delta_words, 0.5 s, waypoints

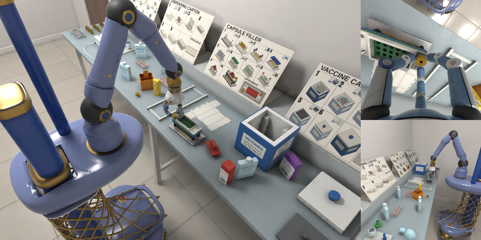R -24 809 883, 1 100 1, -56 0 83, 29, tips 0 -22 147, 19 12 147, -19 11 147. Base. Camera 906, 0 69 72, 100 0 0

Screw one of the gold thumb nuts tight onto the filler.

R away 1 cw 1 close 23t500509500i493496500m507496500
